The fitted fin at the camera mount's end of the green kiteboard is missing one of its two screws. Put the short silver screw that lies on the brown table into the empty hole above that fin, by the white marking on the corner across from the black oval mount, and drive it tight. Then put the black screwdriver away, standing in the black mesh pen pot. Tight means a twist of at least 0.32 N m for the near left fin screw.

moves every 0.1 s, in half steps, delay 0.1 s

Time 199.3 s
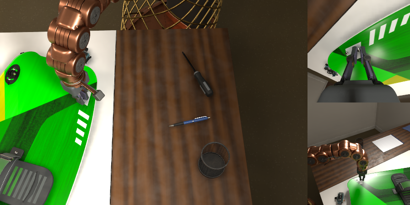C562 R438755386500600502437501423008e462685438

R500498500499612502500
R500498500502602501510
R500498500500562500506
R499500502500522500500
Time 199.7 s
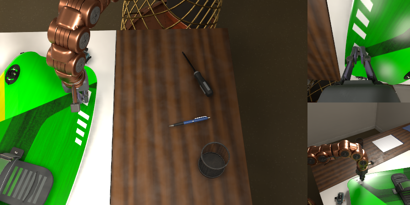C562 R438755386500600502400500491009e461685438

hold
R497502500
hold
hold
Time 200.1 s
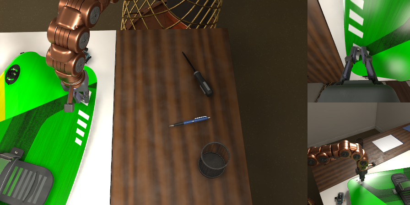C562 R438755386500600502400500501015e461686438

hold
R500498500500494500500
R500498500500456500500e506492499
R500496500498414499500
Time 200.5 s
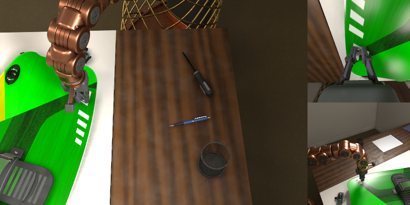C562 R438755386500600502400500496015e461686438

R500496500498392499500
R499500502501388498500e499520502
R500498500501398498500
R499502502501410498500
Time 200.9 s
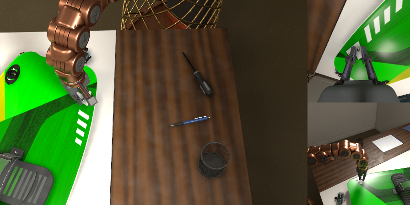C562 R438754386500600501430501428015e462685438

R499500502500416500500e502512501
R500500500498424499500
R503500500501430498500
R497500500501434498500
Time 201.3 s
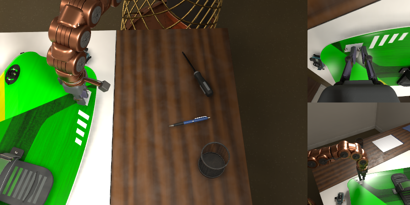C562 R438754386500600501482501402015e461690439

R502500501501428498500
R499500502498408499500
R499502502500390497500
R500500500501384498500
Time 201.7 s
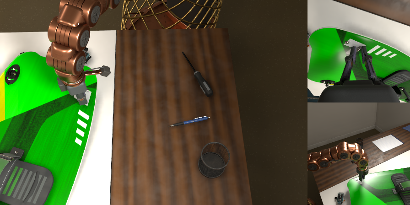C562 R438755386500600501541501409015e459693439

R500498500501382498500
R500498500500382497500
R499498502500382497500
R502500501500382497500
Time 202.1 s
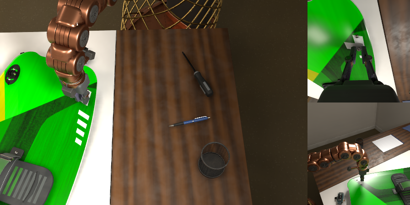C562 R438754386500600501596500471015e457692440

R500502500498382499500
R499500502498384499500
R499496502501388498500
R498496499501388498500
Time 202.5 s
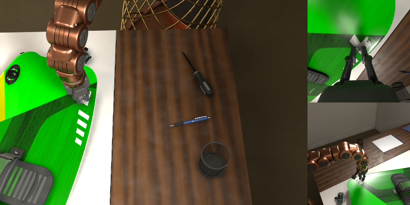C562 R438755386500600501585499553015e455686441

R501500498500388497500
R499502502498388499500
R500500500498388499500
R500500500501388498500
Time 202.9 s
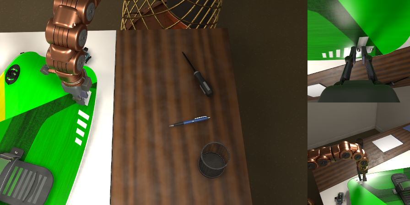C562 R438755386500600501520499598015e455684441

R500500500501388498500
R500500500498386499500
R499498502498390499500
R502500501500424500500
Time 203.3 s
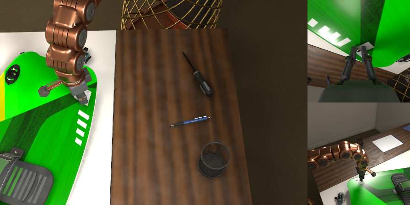C562 R437754386500600501442499581015e455684441

R500500500500468500500
hold
R499500502
R500500500
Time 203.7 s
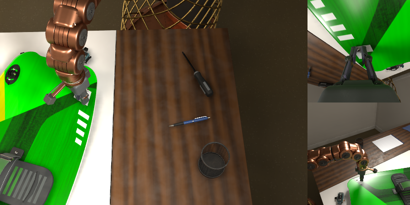C562 R438754386500600501424499565015e454684441

hold
hold
R502502501e502494497
R502502501500500500492e503486500
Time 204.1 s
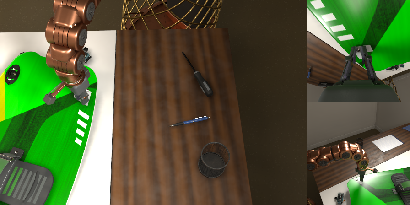C562 R438754386500600501425499566015e454684441

Re501484498
hold
hold
hold
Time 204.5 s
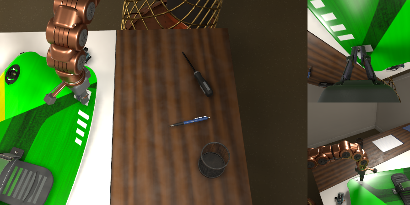C562 R438754386500600501425499566009e455682441

hold
R500502500500508500500
R500502500500546500500e502490497
R500502500502590501500
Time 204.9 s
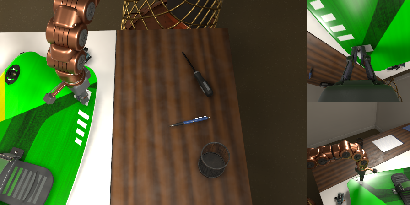C562 R438754386500600501428499570009e455682441

R500502500502614501500
R500502500499618502500
R500502500499618502500
R500498500502618501500
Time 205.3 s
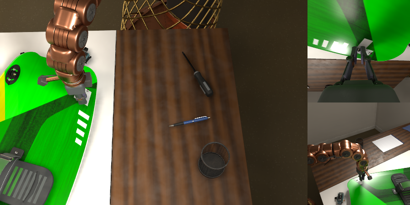C562 R438755386500600501501499600009e457679439

R500500500502618501500
R500502500500618503500e522522494
R500502500500616503500
R500502500500614503500
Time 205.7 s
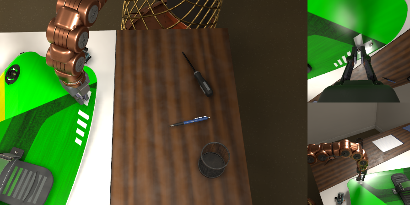C562 R438755386500600501576499565009e461681438

R499502502499612502500
R499502502500612500500
R500502500500612500500
R500502500502612501500
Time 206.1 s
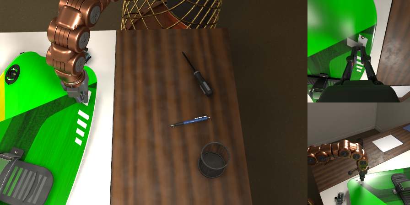C562 R438755386500600501599500489009e462684438

R500502500502614501500
R499502502500614500500
R500502500499612502500
R502502501499612502500
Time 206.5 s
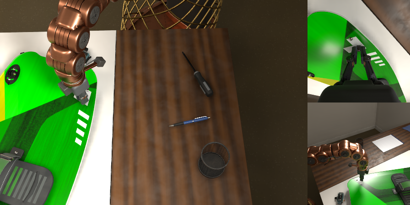C562 R438755386500600501559501420009e461685438

R502502501499612502500
R500502500500612500500
R500500500500612500500
R499500502500612500500
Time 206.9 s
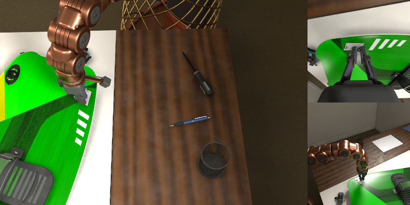C562 R438755386500600501482501402009e462685438

R500500500502612501500
R500500500502612501500
R499500502499614502500
R500500500499614502500
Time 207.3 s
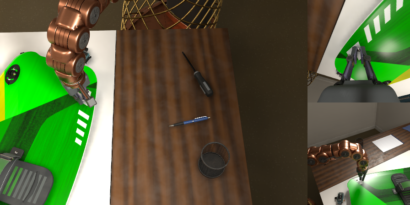C562 R438755386500600502416501446009e461685438

R502500501500602500506
R500500500500562500500
R500500500
hold
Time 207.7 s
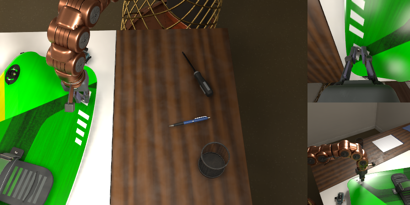C562 R438755386500600501400500501015e462685438

R502500501500500500500
hold
hold
hold
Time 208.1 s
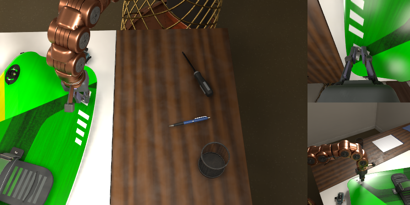C562 R438755386500600501400500501015e462685438

R500498500500454500500
R498496499500410500500
R499496502500390500500
R500496500500388497500e499516502
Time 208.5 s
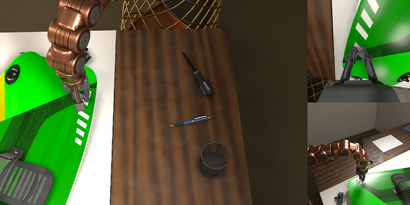C562 R438755386500600501408500461015e462684438

R501496498500386497500
R498504499500382500500e493560502
R500504500500398500500e499530502
R500504503501420498500e500502500
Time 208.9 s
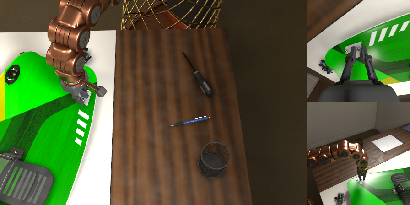C562 R438754386500600501465501406015e461689438

R502500501501432498500
R497496500498430499500
R500500500498412499500
R502504501501392498500
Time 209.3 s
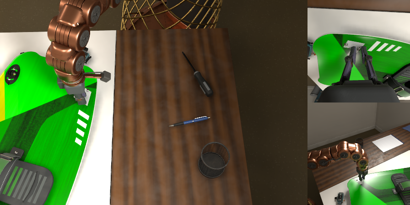C562 R438754386500600501518501402015e461691439

R500500500501384498500
R500498500501382498500
R499500502501382498500
R500500500500382497500
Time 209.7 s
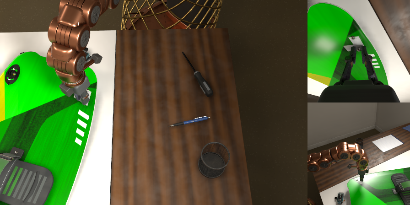C562 R438755386500600501585501448015e459693439

R500500500500382497500
R500500500500382497500e484478508
R500498500500384497500
R499500502500386500500
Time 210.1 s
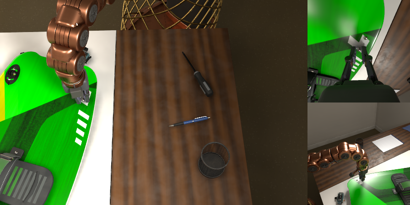C562 R438755386500600501595500530015e456691440

R500496500498388499500
R498498499500388497500
R499502502501388498500
R502502501498388499500
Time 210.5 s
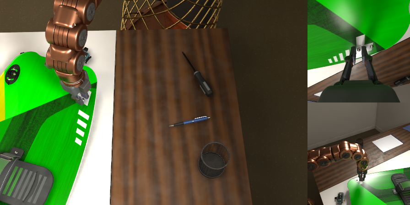C562 R438754386500600502543498590015e455685441

R499500502498388499500
R501498498501388498500
R501498498501388498500
R499502502501388498500
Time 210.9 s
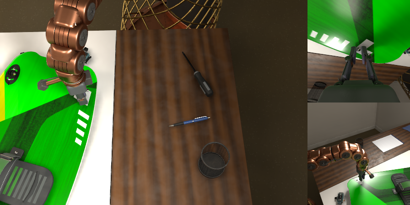C562 R438754386500600502464499593015e455685441

R496500502498416499500
R501502498500460500500
R499500502500490500500
hold
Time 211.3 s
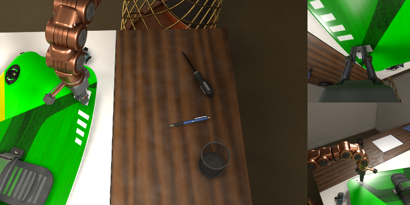C562 R438754386500600501424499565015e455685441

R496498502
R503500500500500500500
Re500490500
R500502500500500500492e498480499
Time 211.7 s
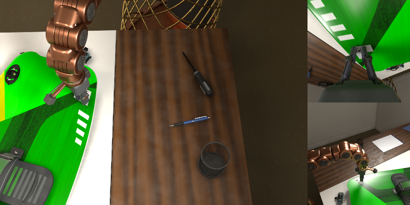C562 R438755386500600501424499565015e455685441

Re502482497
hold
R498496499
R498496499500510500500
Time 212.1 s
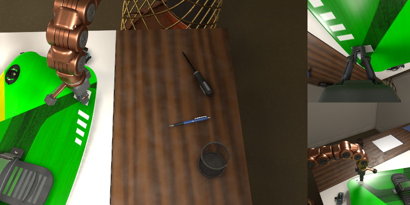C562 R438755386500600502424499565009e455682440

R498496499499552502500
R498498499499594502500
R498496499499616502500
R500498500500620503500
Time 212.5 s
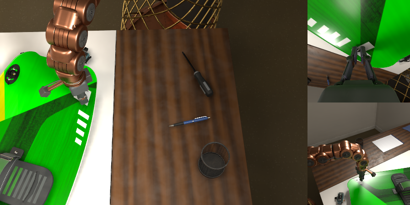C562 R438755386500600501461499592009e456680440

R500496500500618503500
R500498500500618503500
R499498502499618502500e522512494
R499498502499618502500
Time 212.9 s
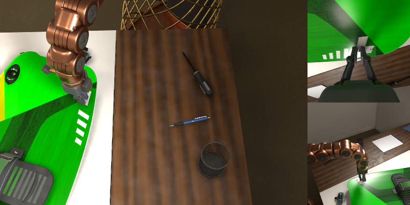C562 R438755386500600501544499590009e459679439

R500498500502616501500
R499498502502614501500
R499504502500614503500
R502500501500614503500
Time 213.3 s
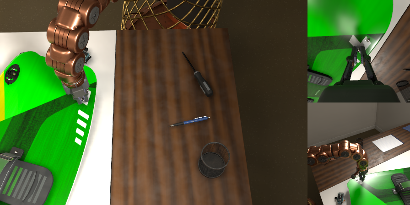C562 R438755386500600501596499527009e461685438

R502498501500612500500
R502498501500612500500
R502498501500612500500
R502498501502612501500
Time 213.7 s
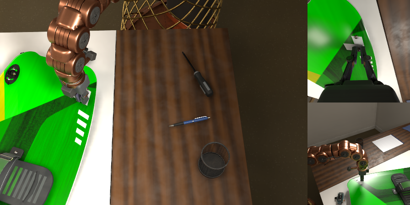C562 R438755386500600501585501448009e462685438

R502498501502612501500
R502500501499612502500
R502498501499612502500
R503498500500612500500
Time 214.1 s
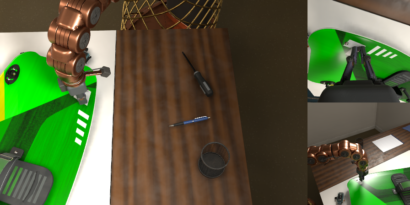C562 R438755386499600501521501402009e462685438

R500500500500612500500
R500498500499614502500
R500498500499614502500
R500498500499612502500
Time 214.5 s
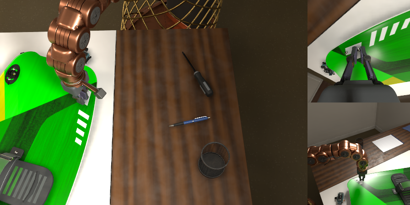C562 R438755386500600501443501418009e462685438

R500498500500612500500
R501498498500612500500
R500500500499600502506
R500498500499558502500
